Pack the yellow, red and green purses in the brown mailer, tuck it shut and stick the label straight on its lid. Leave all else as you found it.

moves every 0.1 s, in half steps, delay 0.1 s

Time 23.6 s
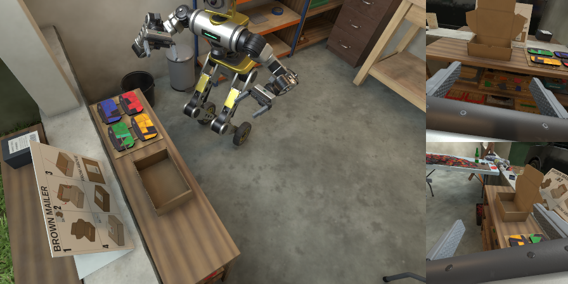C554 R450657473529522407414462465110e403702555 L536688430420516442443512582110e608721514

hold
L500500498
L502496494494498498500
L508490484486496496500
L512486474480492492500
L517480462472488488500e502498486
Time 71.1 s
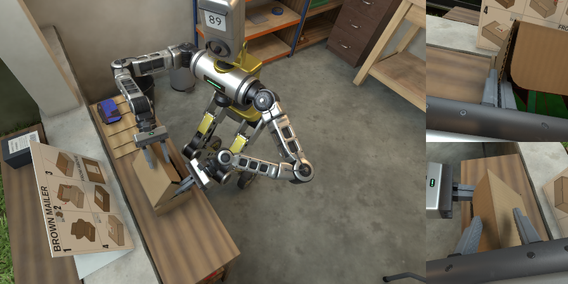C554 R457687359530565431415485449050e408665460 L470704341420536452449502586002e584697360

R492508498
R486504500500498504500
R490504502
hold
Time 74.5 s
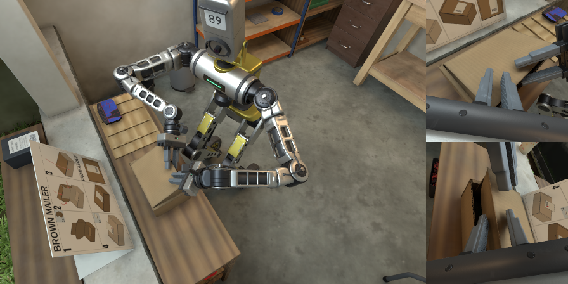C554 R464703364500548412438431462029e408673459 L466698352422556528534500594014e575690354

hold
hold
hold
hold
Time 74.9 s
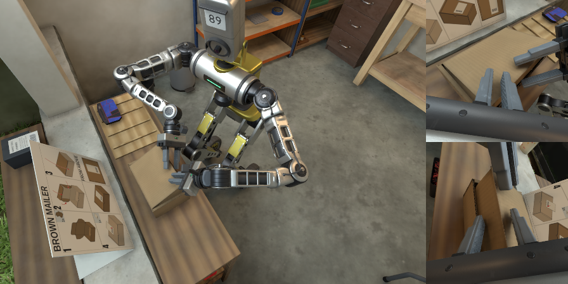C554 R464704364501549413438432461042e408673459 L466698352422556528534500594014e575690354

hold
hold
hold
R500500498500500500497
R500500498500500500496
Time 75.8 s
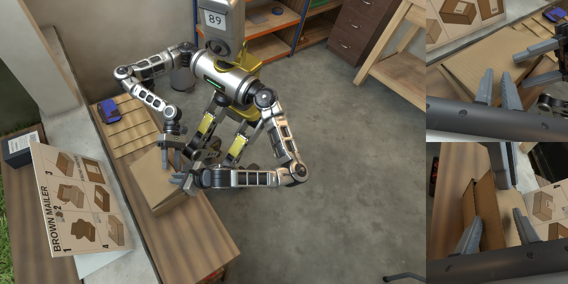C554 R464703365500549413438431461042e408673459 L466698352422556528534500594014e575690354

R491440556500504502500 L496538500
R453448557504510506500e477452550 L498548502
R421464549506514510500e473456566 L502552502
R407480546508516510500e473472574 L502544502
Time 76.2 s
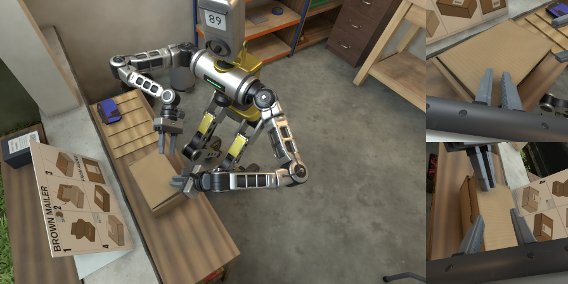C554 R455692377493550414439429464042e403664470 L466707352422556528533500594014e577693355

R403492544508516510500e477486576 L502532502
R401502542506514510500e479494582 L502518500
R399510542506514508500e485500582 L502496496
R399514542506514508500e489506580 L504464490
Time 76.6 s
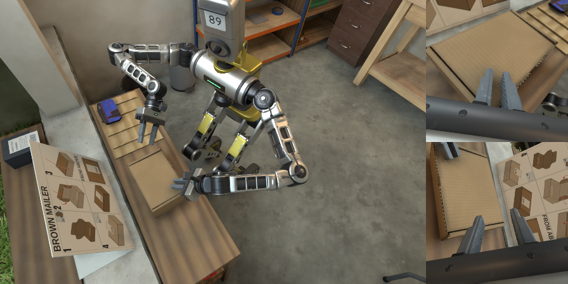C554 R433692387480554418440427467042e399662488 L466711352422556527533500594014e577694356

R399514542506512510500e495504578 L508436478
R399514544506512510500 L515432460500502502500
R401512542506514508500 L523438444502504502500
R399512542506514508500 L531442431502504502500
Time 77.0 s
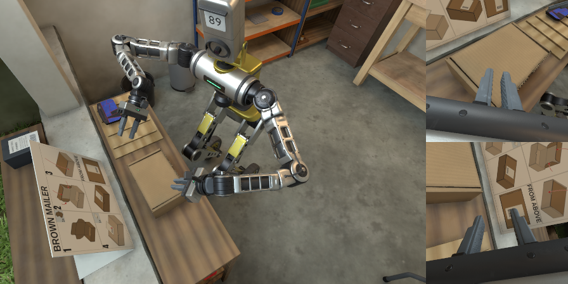C554 R411695397468556423442425469042e399664505 L469697344422555529534500594014e576690354

R399514544506514508500 L535446423500504504500
R399514544506514508500 L535448421500506504500
R401512542506514510500e509502548 L527456436
R401512544506514510500 L513476468
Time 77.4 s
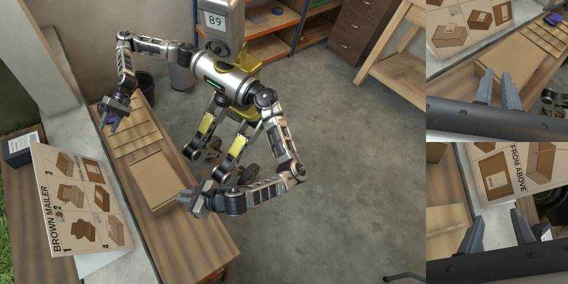C554 R388697407457557430444422472042e401666517 L476685327422553532538500593014e571685352

R401512544506514508500 L504494492500500500500
R399514544506514508500
R399512542504514510500
R401512538506514510500
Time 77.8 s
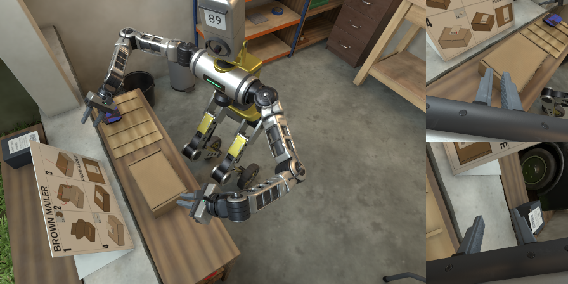C554 R366700416446556437446420474042e403667523 L477685326422553532538500593014e571684351

R403514530506512508500
R402518514508512508500
R404524500510512510500e487496456 Le500500498
R406528482510512510500
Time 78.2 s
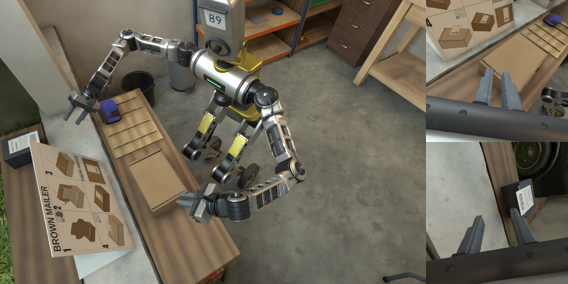C554 R344705420438557446449418473042e401667518 L477685326422553532538500593014e571684351

R405526472510512510500
R407530464510512510500
R423526467508510508500
R462512481504506504500
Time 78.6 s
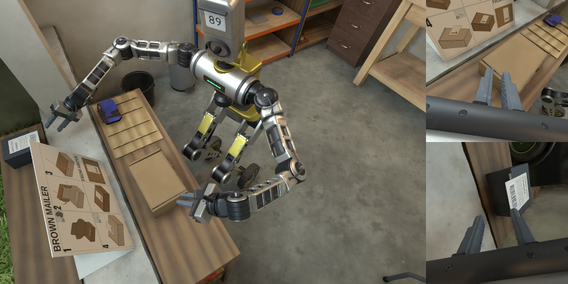C554 R324711414430556456452417471042e398669500 L477685326422553532538500593014e571684351

R490502494
hold
hold
hold
hold
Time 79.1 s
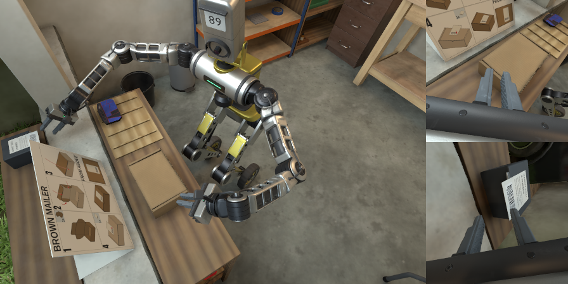C554 R323711413429556457452417472042e398669499 L477685326422553532538500593014e571684351

R502500498
hold
R500500498
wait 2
R482502482500500500488 L500500500500500500486
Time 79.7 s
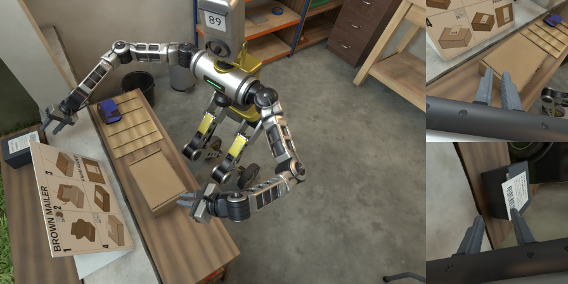C554 R323711413429556457452417472042e398669498 L477685326422553532538500593014e571684351

R465506469500502500500
R465506469
R470500479
R472498484
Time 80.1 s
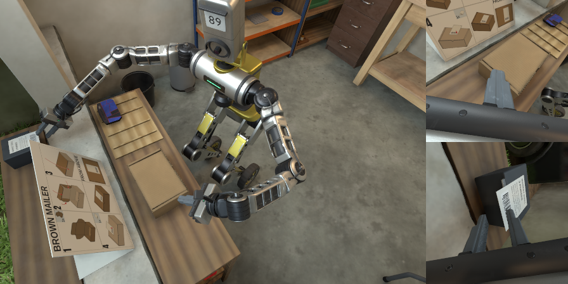C554 R317712407429556458452417472030e398671487 L477685326422553532538500593000e571684351

R476500486
R486502492
R496500496
hold
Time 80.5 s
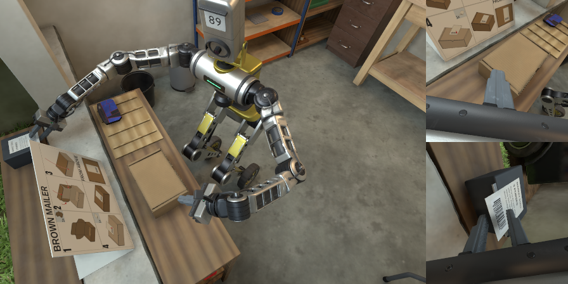C554 R312712405429556458452417472030e399672482 L477685326422553532538500593000e571684351

hold
R500500500500500500470
hold
hold
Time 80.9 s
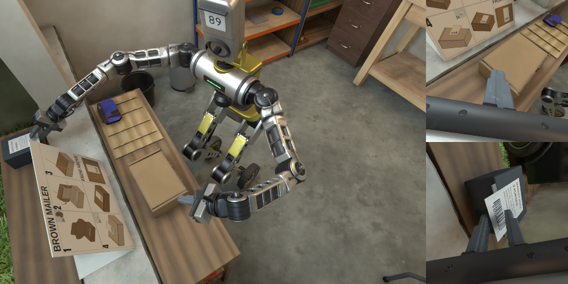C554 R312711405428555457452416472004e399671482 L477685326422553532538500593000e571684351

hold
R504520504
R504510504
R504496504
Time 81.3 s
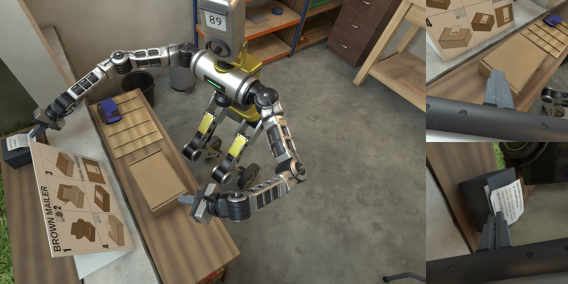C554 R312709405427553457454415473000e399671482 L477685326421553532538500593000e571684351

R502480502
R500464500502500498500
R498458498
R500454500
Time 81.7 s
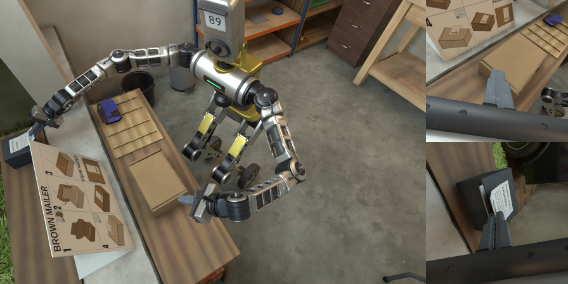C554 R312704405428555458452417472000e399668482 L477685326422553532538500593000e571684351

R510448506
R524446516e495464538
R547450529
R569458543
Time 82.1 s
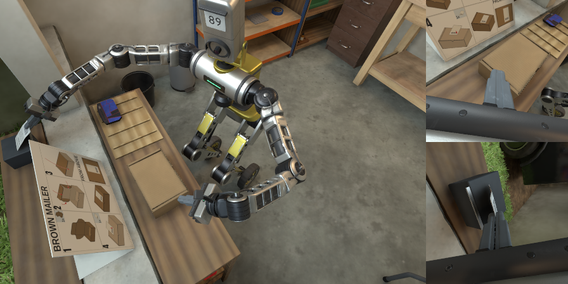C554 R316692407428556458452417472000e399661490 L477685326422553532538500593000e571684351

R581466547
R587470544
R593480540500500500500
R595490536
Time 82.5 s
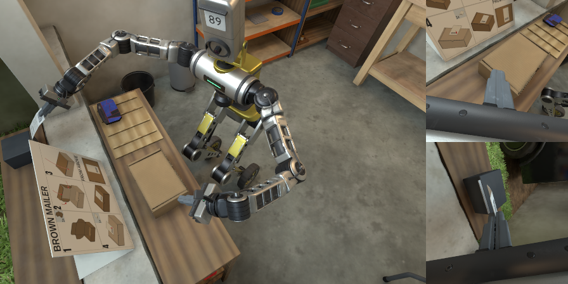C554 R334685417428555458453417472000e400659509 L477685326422553532538500593000e571684351

R597498532498500502500
R598500526
R598500518
R596502508500500500500
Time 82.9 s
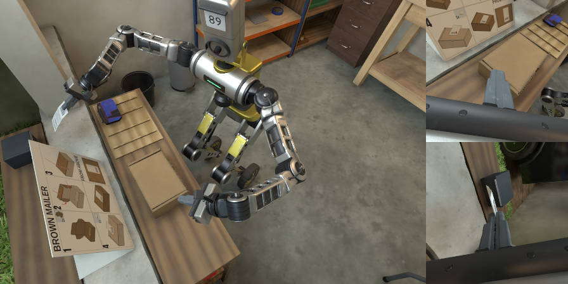C554 R356684423427554457454416473000e402661519 L477685326422553532538500593000e571684351

R594504494498500502500e500488492
R592504482
R589504468500498502500
R587506456
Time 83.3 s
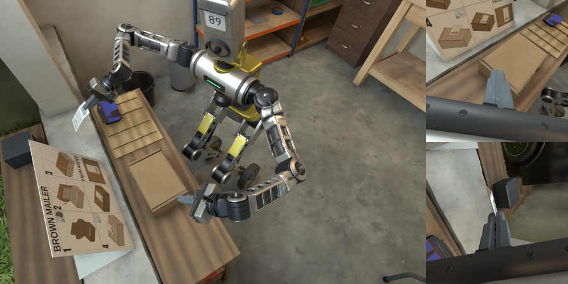C554 R377684421427552456455415473000e401658514 L477685326422553532538500593000e571684351

R585506444500498500500
R585506438498498500500
R585506436498498502500e504476394
R583504435e512476392
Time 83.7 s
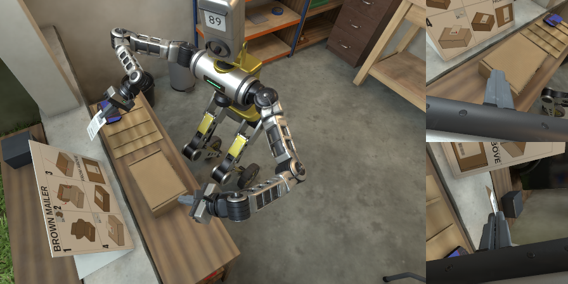C554 R396686409427551455456414474000e400654493 L477685326422553532538500593000e571684351

R583504435500498502500e522482390
R583506437e530488393
R583506437498498502500
R583506435498496502500e550482401
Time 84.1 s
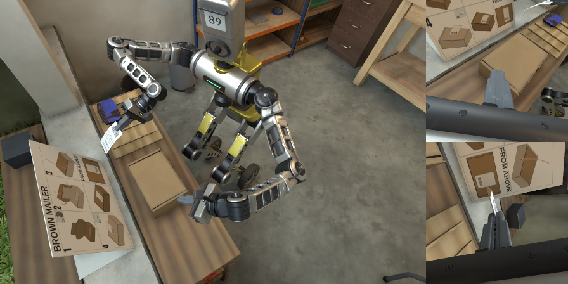C554 R414687394427550454458413473000e406651469 L477685326422553532538500593000e571684351

R583506435e560474407
R583504437498498500500e569470415
R583506437498498500500e575474421
R583504437498496502500
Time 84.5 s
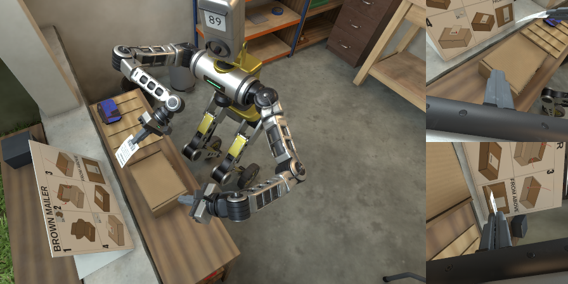C554 R432688379427548452459412474000e421645449 L477685326422553532538500593000e571684351

R585504434
R577506441500498502500
R547504463
R516500488
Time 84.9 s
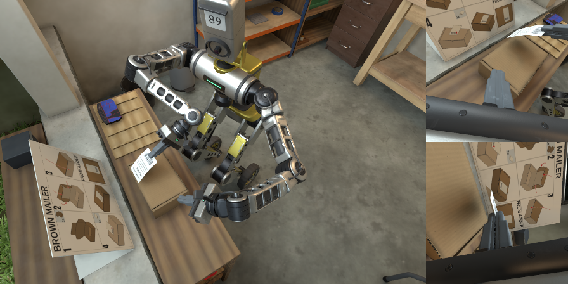C554 R449689366427547451461412473000e435646436 L477685326422553532538500593000e571684351

hold
R500500500498498500500
hold
hold
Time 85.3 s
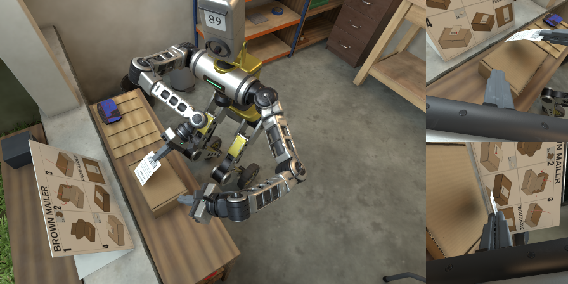C554 R450689365427547450461411474000e435646436 L477685326422553532538500593000e571684351

hold
hold
R498500502
hold
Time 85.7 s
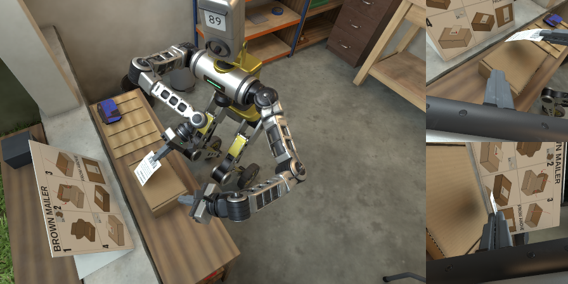C554 R450689366427547450461411474000e435646436 L477685326422553532538500593000e571684351

hold
hold
R500514500 L466512523500508500500
R500530500 L431522545498516498500
R498534500 L417528555498518496500
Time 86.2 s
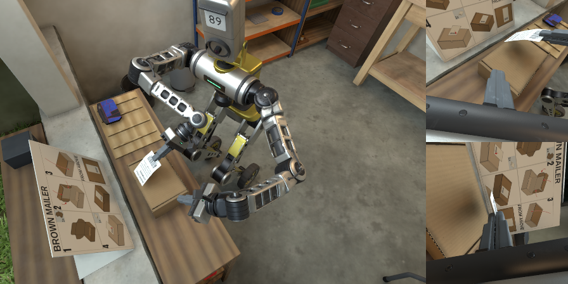C554 R450691366427546450462411474000e435648436 L472687330423553535542500591000e565685351

R502530502 L421526553498518496500
R508528504 L421526553498518498500
R512526508 L423526553498518498500
R512526510 L429528551498516498500
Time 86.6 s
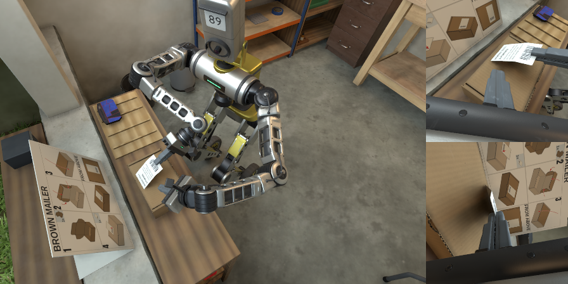C554 R451698366427546450461411474000e435651434 L454693342430556545554500584000e550687351

R512526510 L437530549498512498500
R512528508 L451536543500506498500
R510530508 L465542539500504500500
R508528506 L473546534500502500500
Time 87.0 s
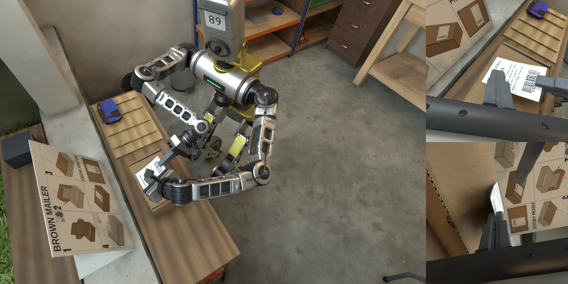C554 R453704368427546450461411474000e437655433 L442700353435557550561500579000e540690353

R504522504 L475542532
R502514502 L484536520
L496530506
L500520502
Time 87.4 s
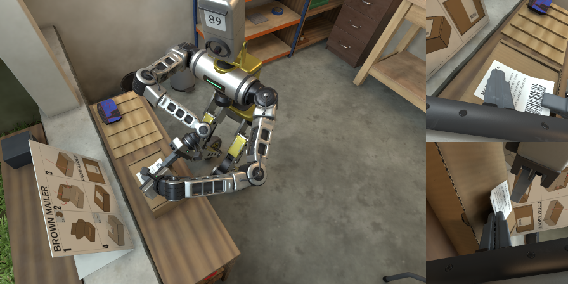C554 R454708369427546450462411474000e437656432 L437709358435557550561500579000e539694354

L500512500
L500510500
hold
hold
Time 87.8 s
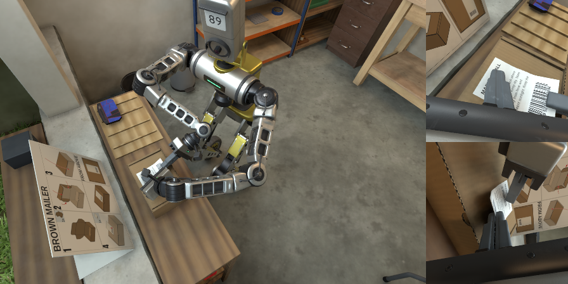C554 R454708369427546450462411474000e437656432 L437710358435557550561501579000e539695355

R500500500500500500514
hold
hold
hold
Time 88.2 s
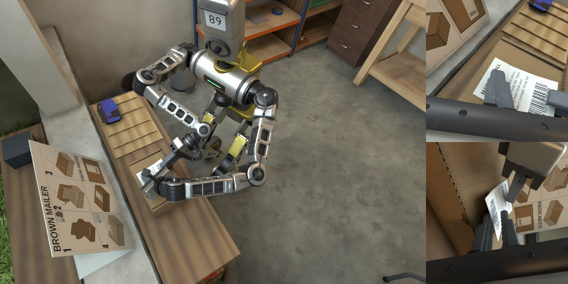C554 R454708369427546450462411474014e437656432 L437710358434556550561501579000e539695355

R502500500
R506498504
R514498508
R518498512e510488498
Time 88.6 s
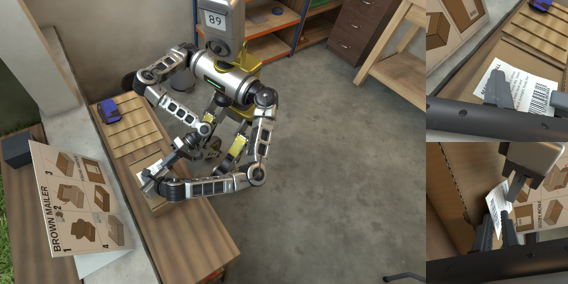C554 R456707370427546450462411474014e438656432 L437710358434556550561501579000e539695355

R520494518500498498500e512476500
R518490522500492500500e504470506
R503476530500486500500e484460520
R477454546502486500500e463432545
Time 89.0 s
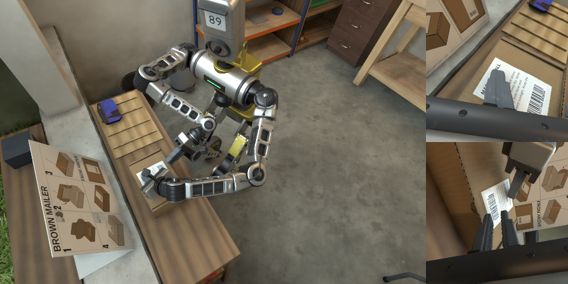C554 R459704375430546445463411472014e438649433 L437710358434556550561501579000e539695355

R453444555500488498500e443430565 L506502504
R439452551498490494500e427450579 L516488510
R427464545498492490500e418470591 L526484518
R417472541496496486500e416486602 L538494525
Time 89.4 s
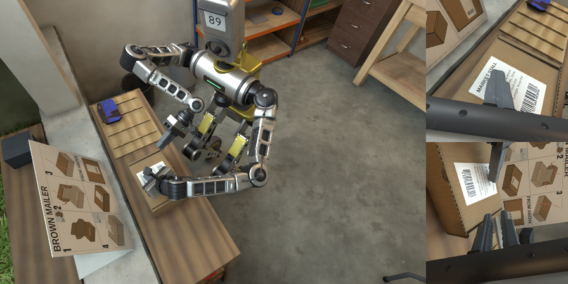C554 R446694386437548439462413470014e423638451 L441708361435557550561500579000e543695354

R411480538496498484500e420498611 L534510523
R411482536496500484500 L518518512
R433486529496500488500 L510508508
R468494515 L514486512
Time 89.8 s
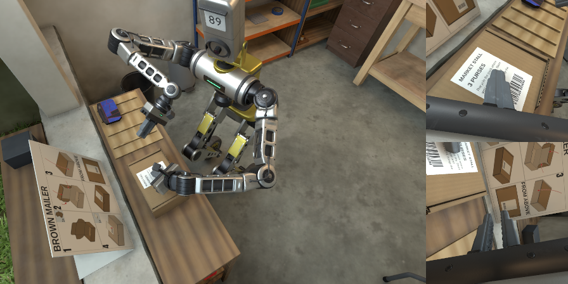C554 R429690394443553437453416473014e408639475 L446710364435557550561500579000e549697354

L526482518
L538498525
L534512525
L518518512
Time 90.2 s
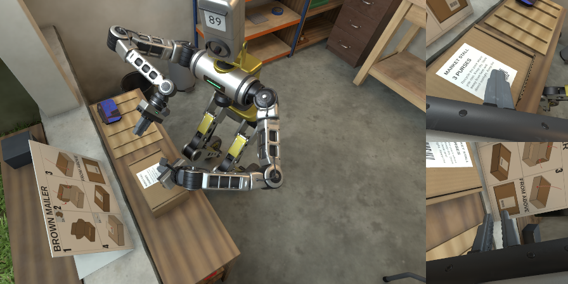C554 R428690395443553437453416473014e408639476 L453709369435557550561500579000e557697354

L504506504
L502480502
L502470502
hold
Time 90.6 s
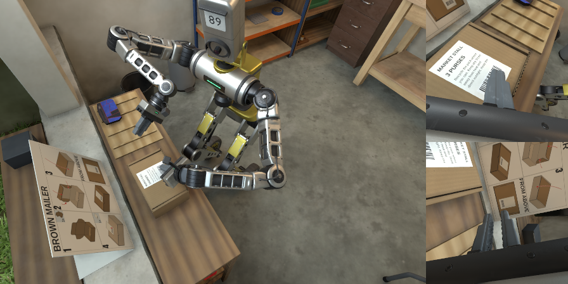C554 R428690395443553437452416473014e408639476 L454707369435557550561500579000e557696353

L500496498
hold
hold
R500500500500500500540 L520480480500494500540
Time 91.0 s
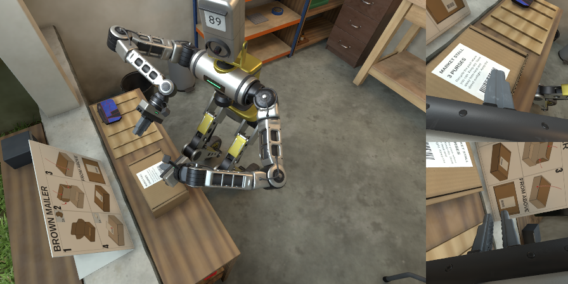C554 R428690395443553437452416473014e408639476 L454706369435557550561500579000e557696353

R500500500500500500540 L541462459500488500540
R500498500500500500540 L551454451500486502540
R500500500500500500516 L551454451502486502529
L549454451502488500500
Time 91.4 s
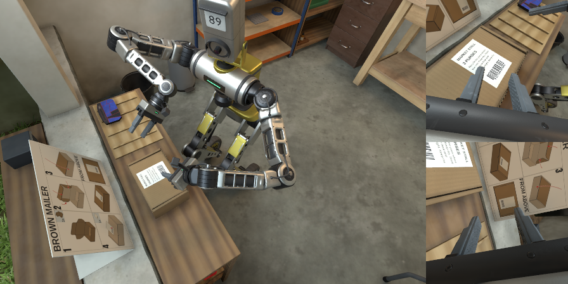C554 R428690395443553437452416473060e408639476 L464697359430556543553500585060e568691353

L549454451500488500500
L549454451500486500500
L547458455500486502500
L529474471
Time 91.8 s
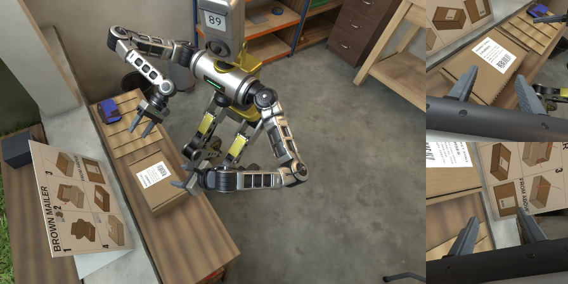C554 R428690395443553437452416473060e408639476 L474687348425556536544500590060e576686353

hold
hold
hold
hold
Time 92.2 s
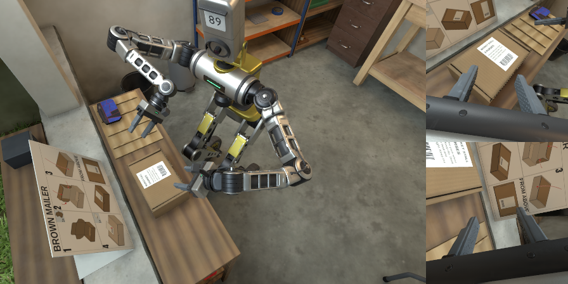C554 R428690395443553437452416473060e408639476 L476686347425556536543500590060e577686353

hold
hold
hold
hold
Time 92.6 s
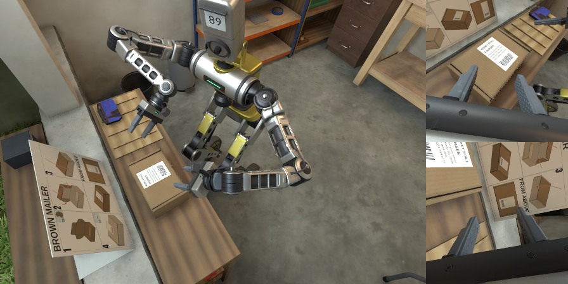C554 R428690395443553437452416473060e408639476 L476686347425556536543500590060e577686353

hold
hold
hold
hold
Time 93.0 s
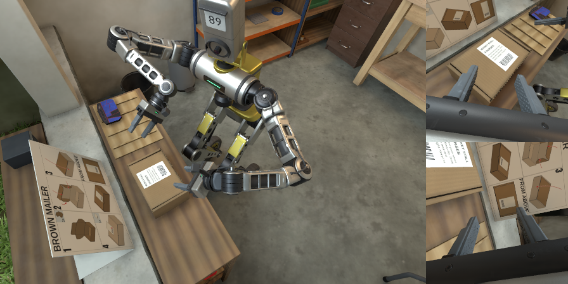C554 R428690395443553437452416473060e408639476 L476686347425556536543500590060e577686353

done
